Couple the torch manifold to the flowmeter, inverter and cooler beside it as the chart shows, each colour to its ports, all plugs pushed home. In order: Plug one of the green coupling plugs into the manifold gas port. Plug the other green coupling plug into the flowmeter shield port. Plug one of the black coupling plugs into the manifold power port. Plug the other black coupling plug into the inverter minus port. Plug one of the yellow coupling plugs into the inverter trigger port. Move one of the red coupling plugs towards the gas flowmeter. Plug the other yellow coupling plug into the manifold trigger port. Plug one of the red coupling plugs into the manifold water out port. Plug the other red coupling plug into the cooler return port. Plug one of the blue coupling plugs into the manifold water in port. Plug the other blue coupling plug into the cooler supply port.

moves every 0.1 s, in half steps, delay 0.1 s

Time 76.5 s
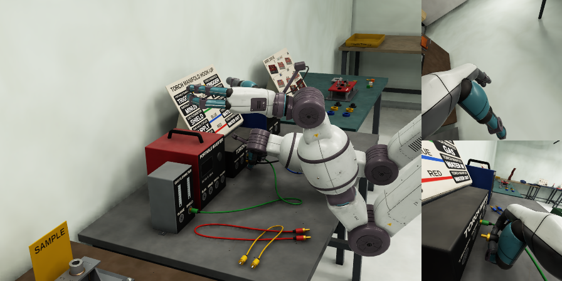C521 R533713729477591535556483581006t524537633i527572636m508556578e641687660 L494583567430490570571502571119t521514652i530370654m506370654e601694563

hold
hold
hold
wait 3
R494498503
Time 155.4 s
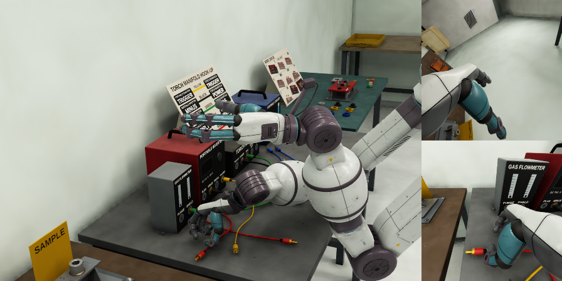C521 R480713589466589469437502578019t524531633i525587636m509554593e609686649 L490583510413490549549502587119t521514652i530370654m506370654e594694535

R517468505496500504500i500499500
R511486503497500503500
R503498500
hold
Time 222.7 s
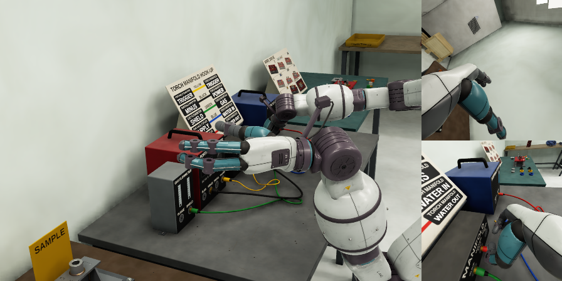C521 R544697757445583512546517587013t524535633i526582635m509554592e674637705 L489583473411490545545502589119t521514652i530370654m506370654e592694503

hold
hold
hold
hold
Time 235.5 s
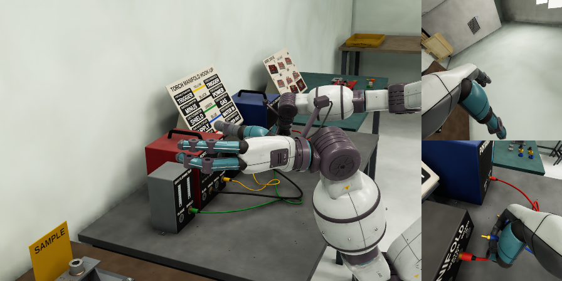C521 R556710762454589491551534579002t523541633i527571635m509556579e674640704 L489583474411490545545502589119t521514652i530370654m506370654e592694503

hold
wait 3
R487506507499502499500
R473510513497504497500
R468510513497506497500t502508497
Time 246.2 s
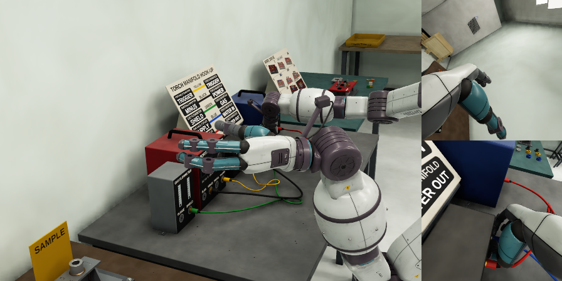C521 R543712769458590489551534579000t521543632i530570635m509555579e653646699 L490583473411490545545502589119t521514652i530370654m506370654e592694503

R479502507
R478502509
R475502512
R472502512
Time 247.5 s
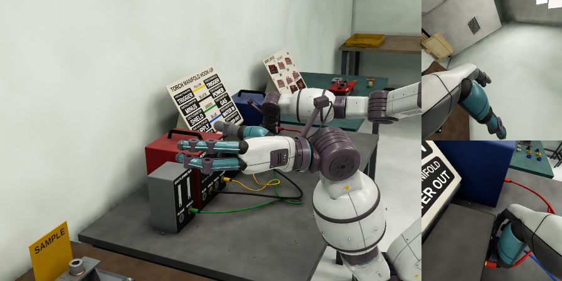C521 R542712768458590488551534579003t521541632i530572635m509555579e654646699 L489583473411490545545502589119t521514652i530370654m506370654e592694503

R503488500t500495500i500504500m500500501
R513474501501500501500t502491501i498510500m500499507e523480514
R527462495506502506500t503494501i497510500m500498509
R541458489512506511500t502498500i497505500m500498509
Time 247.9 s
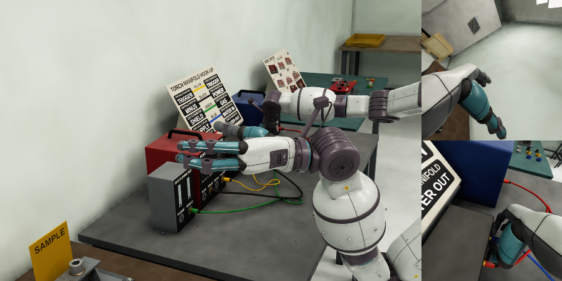C521 R544709768458590489550534579009t521536633i529577635m509555581e656645700 L489583474411490545545502589119t521514652i530370654m506370654e592694503

R548464479514506514500t501501500m499500507e594450529
R549470472516506515500i499499500m499501505e593434531
R549474469516506515500
R546480467514506514500
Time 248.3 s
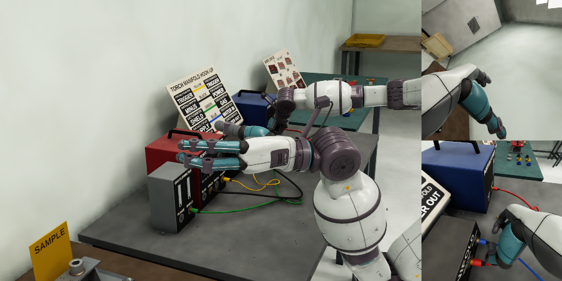C521 R554701764448585503552529581013t523534633i526582635m508554592e680631707 L490583474412490545546502589119t521514652i530370654m506370654e592694503

R542482468512504511500t501500500
R526490478506502506500m500500501
hold
hold
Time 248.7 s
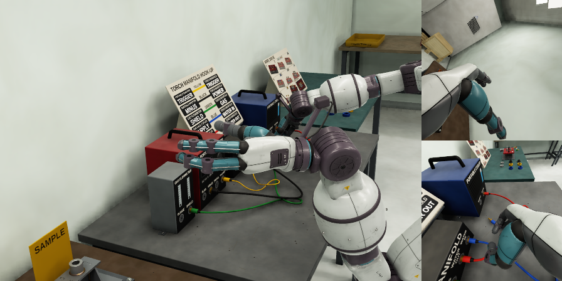C521 R561697759442581511552526581013t524534633i526582635m508554593e687620709 L490583473411490545545502589119t521514652i530370654m506370654e592694503

hold
hold
hold
hold
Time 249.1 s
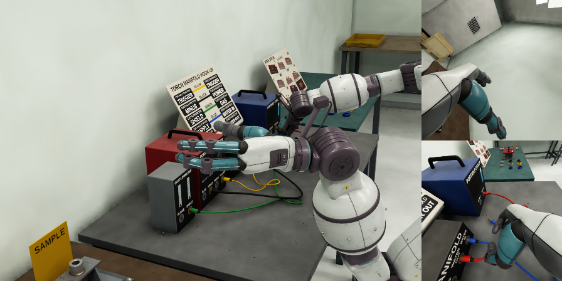C521 R561697759443581511552526581013t524534633i526582635m508554593e687620709 L489583474411490545545502589119t521514652i530370654m506370654e592694503

R501500499
hold
hold
hold
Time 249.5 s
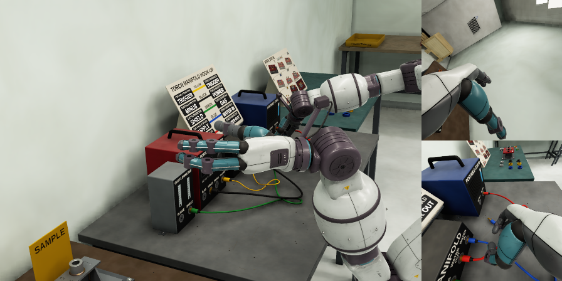C521 R561698759443581511552526581013t524534633i526582635m508554593e687619709 L489583474411490545545502589119t521514652i530370654m506370654e592694503

R504498504503506500500t500499500i500501500
R511496508507514498500
R520498511511520497500
R527502512513526496500
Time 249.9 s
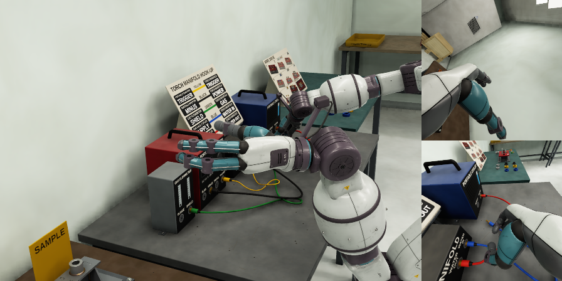C521 R564697761445581520560522577014t524534633i526583635m508554593e687621709 L489583474411490545545502589119t521514652i530370654m506370654e592694503

R533506512513530496500
R531508514514532494500
R529516516514532494500
R524524521513530493500
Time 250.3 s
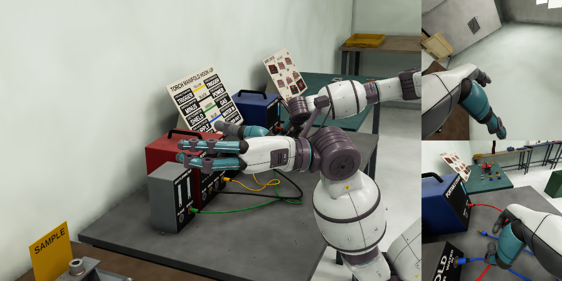C521 R571699765455580539576513564014t524534633i526583635m508554593e684630707 L489583474411490545545502589119t521514652i530370654m506370654e592694503

R517532525511528491500
R509536531511526491500
R502536527510520493500
R496528521e467530488
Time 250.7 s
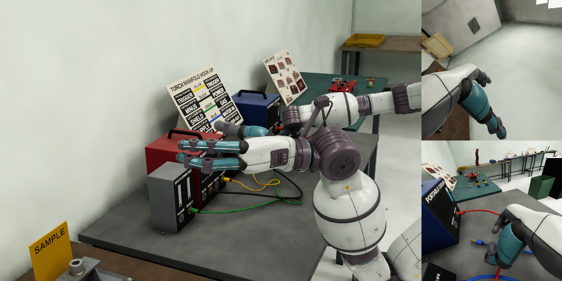C521 R574706771467579551587504550014t524534633i526583635m508554593e676642703 L489583474411490545545502589119t521514652i530370654m506370654e592694503

R497516511504504499500e483512495
R500504506
R501502501500502500500
hold
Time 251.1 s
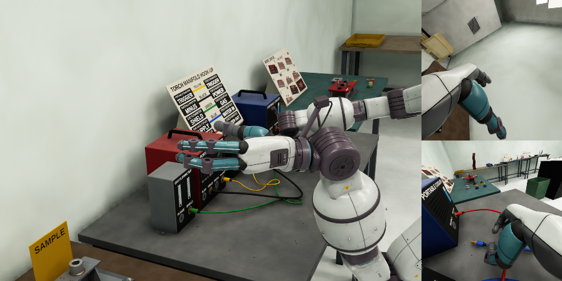C521 R574708773469579553588502548014t524534633i526583635m508554593e674644702 L489583474411490545545502589119t521514652i530370654m506370654e592694503

R499502501
R493506513
R485512527
R482522536
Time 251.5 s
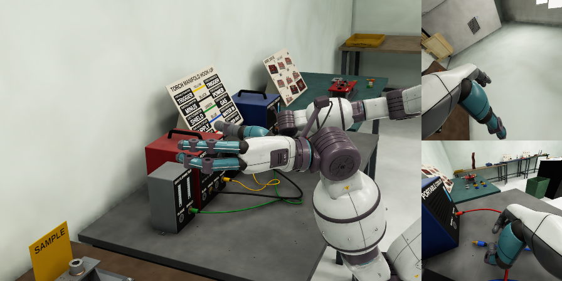C521 R573709775469579553588503547014t524534633i526583635m508554593e673645702 L489583474411490545545502589119t521514652i530370654m506370654e592694503

R481528537
R482534536501500501500
R485536530
R491534521m501500500
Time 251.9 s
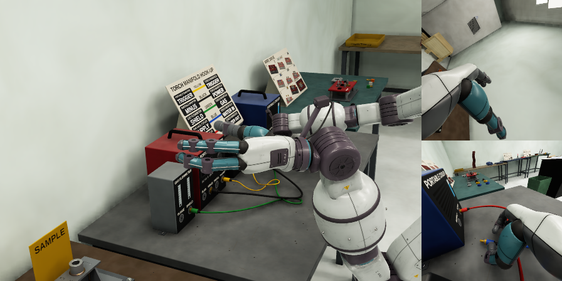C521 R569715783469579553588503547014t524534633i526583635m508554593e665649699 L489583474411490545545502589119t521514652i530370654m506370654e592694503

R495532511503502500500
R497524506
R500520500
R500512500i499500501m499500500
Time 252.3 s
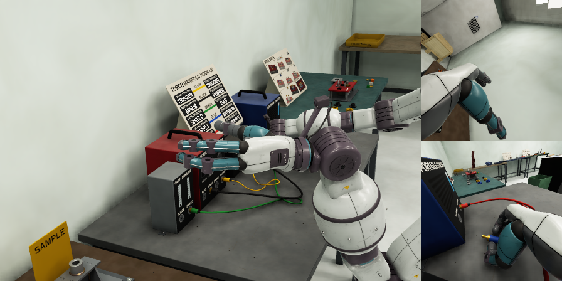C521 R568721785470578554589502546014t525534633i526582634m509554593e660654696 L489583473411490545545502589119t521514652i530370654m506370654e592694503

hold
hold
Rt499500500
R499512499499500501500i499501501
Rt499502500i499499501
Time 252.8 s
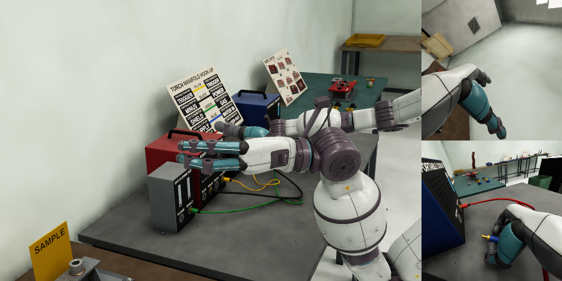C521 R568721785470578554588502547014t525533633i526582634m508554593e660654696 L489583473411490545545502589119t521514652i530370654m506370654e592694503

R496508499t499505500i500496501
R493504496
Ri500495500
Rt500502500i500495500
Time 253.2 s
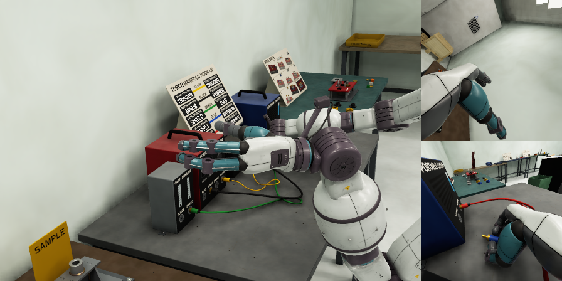C521 R568720785470579554589502546008t524538633i526579635m508554593e660654696 L490583474411490545545502589119t521514652i530370654m506370654e592694503

Ri500495500
Rt500501500i500496500
Rt500497500i501495500
hold
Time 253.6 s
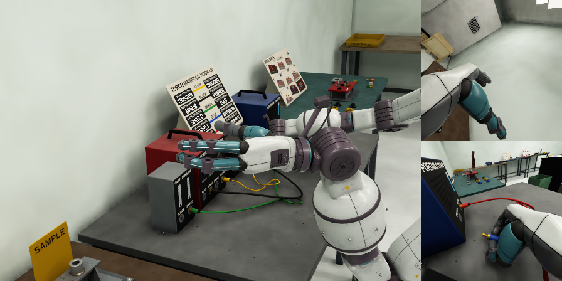C521 R568721785469578554589503546005t524539633i527574635m508554593e660654696 L489583473411490545545502589119t521514652i530370654m506370654e592694503

Rt500499500i500501500
Rt500506499i500497498m500500499
Rt501510497i501493496m501500496
R499500501t501513495i502490495
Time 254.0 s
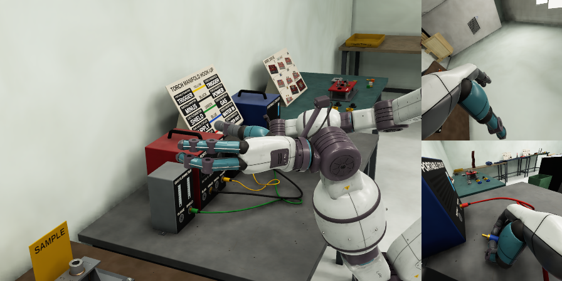C521 R567721785469579554588503547003t525540632i527572634m508554591e660654696 L489583473411490545545502589119t521514652i530370654m506370654e592694503

R499496501t501512496i502490496m500500496
R500486500t501510497i502492497m500500496e504488507
R500476500t501505498i501495498m500500496e507482510
R501462501t501504499i500496498m500500496
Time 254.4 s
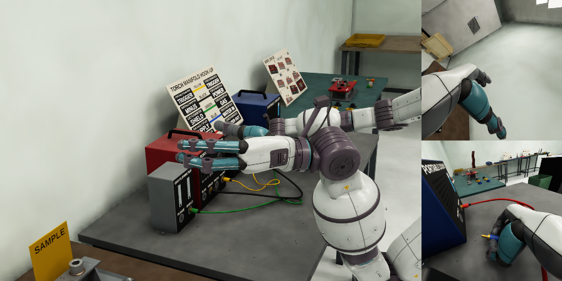C521 R567718785469578554588503547001t524541633i528572635m509554586e661652697 L489583474411490545545502589119t521514652i530370654m506370654e592694503

R501452499m500500496
R500444500m500500496
R501446501m500500496
R500468500m500501497
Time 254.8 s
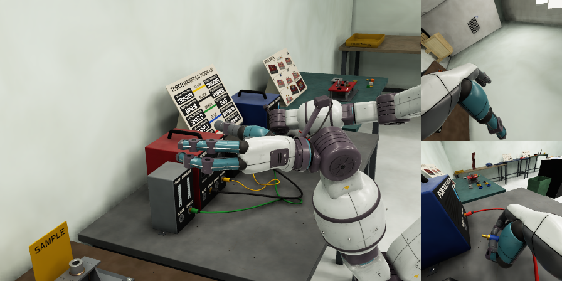C521 R567708785469578554588503547002t524541633i527572635m509555582e663648699 L489583474411490545545502589119t521514652i530370654m506370654e592694503

R500490500m500501498
hold
hold
hold
